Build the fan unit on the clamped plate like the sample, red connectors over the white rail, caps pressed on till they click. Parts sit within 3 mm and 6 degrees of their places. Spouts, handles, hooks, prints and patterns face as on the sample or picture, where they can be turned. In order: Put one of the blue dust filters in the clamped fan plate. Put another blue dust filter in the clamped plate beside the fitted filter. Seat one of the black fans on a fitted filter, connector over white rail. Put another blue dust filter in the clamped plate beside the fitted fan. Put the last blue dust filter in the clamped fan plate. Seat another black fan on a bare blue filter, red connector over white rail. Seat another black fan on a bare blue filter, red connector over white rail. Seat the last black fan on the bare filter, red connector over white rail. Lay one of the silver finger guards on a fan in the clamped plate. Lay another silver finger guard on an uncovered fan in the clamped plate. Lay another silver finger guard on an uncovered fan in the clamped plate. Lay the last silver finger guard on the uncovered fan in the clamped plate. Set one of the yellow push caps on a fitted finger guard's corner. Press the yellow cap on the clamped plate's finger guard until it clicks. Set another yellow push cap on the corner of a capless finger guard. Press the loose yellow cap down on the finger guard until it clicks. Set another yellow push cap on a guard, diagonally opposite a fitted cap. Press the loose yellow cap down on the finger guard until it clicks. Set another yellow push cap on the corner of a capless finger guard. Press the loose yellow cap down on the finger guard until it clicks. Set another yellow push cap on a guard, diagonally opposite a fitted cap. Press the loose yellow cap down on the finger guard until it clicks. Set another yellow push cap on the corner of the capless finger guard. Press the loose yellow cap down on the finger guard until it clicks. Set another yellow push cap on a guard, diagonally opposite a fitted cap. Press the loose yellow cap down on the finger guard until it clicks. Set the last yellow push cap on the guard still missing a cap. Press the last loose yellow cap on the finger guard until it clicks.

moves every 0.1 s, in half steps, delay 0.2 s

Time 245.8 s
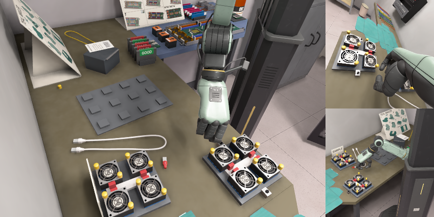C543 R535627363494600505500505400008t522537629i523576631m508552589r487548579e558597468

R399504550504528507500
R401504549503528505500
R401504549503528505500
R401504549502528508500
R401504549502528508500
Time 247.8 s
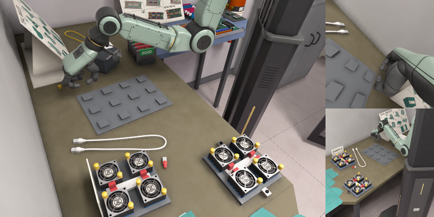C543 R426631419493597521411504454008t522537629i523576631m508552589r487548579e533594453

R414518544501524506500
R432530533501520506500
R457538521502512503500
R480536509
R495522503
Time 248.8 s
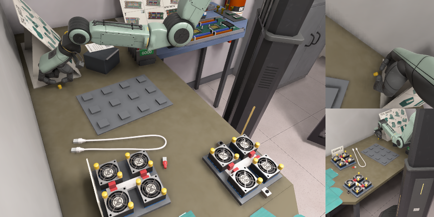C543 R400641432495597525403501478008t522537629i523576631m508552589r487548579e514588450

R492524502
R494528506
R497526506
R499516505
hold
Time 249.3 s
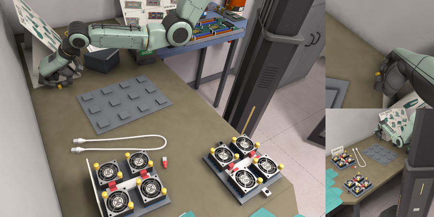C543 R399645433495597525403501478008t522537629i523576631m508552589r487548579e513587451

hold
hold
Rt500501500i500498500
Rt500504500i501495500
Ri501495500
Ri501495500
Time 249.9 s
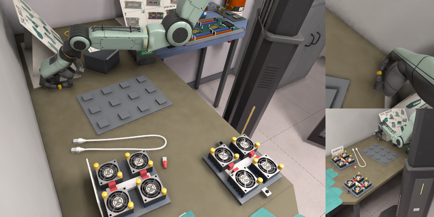C543 R398647433495597525403500478008t522537629i524575631m508552589r487548579e513587451

Rt500502500i500495500
Rt500498500i500499500
Rt500500499i500498499m500500499r500500499
Rt501503497i501497497m500499496r500500496
hold
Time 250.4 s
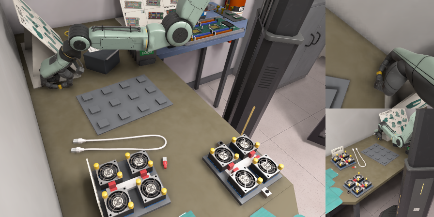C543 R398647433495597525403500478003t522539629i524570631m508552589r487548579e513587451

Rt501505498i501496498m500500496r500500496
Rt500504499i500496499m500500496r500500497
Rm500500496r500500497
R500496500m500500496r500501497
R500480500m500500496r500501497
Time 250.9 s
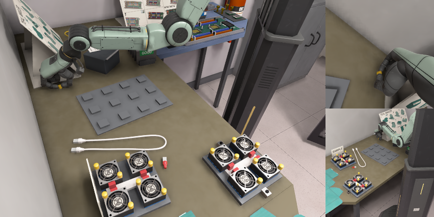C543 R398647433495597525403500478000t522541628i524568630m508552583r487548574e513587451

R503460498501498502500
R521440485500488500500m500501497r500501497
R544432472500480500500
R564450460500476500500
R581476448500476500500m500501498r500502499
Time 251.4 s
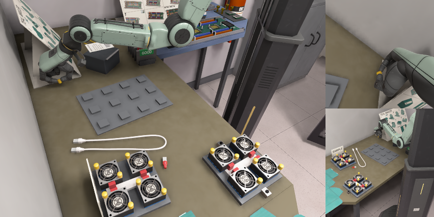C543 R401637431492597525404500472000t522541628i524568630m508552578r487550569e515588451

R589490443499478498500
R591496442501480497500
R590498440501480497500
R590498440499478498500
R589498443499478498500
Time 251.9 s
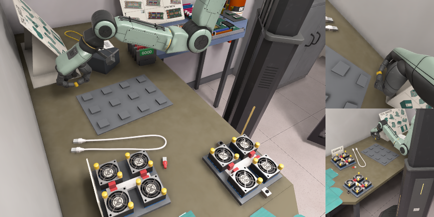C543 R422631418487596523411499454001t522541628i524568630m508554576r487552568e532594452

R591498442499480498500
R591498442499480498500
R591498442499478498500
R591498442499478498500
R591498442501478497500
